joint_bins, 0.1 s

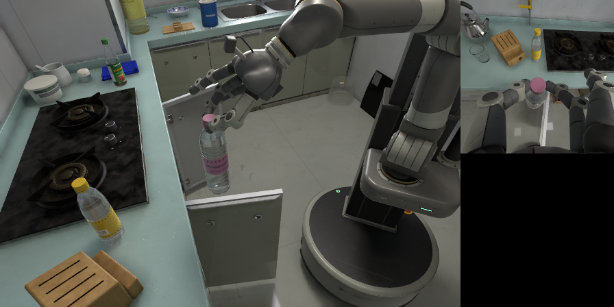R joints 15 -1 -30 84 -23 55 84, 482 -472 1132, 46 -62 -63, -78 -62 3, 23, tips 0 -23 175, 30 96 176, 0 23 177, -30 100 175. Torso joints 447. Base. Camera 900 -202 1480, -64 -36 -68, -43 90 -8

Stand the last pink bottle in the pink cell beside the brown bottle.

128 128 128 128 128 128 128 13 128 128 128 128 128 128 128 128 128 128 128 128 128 128 128 126
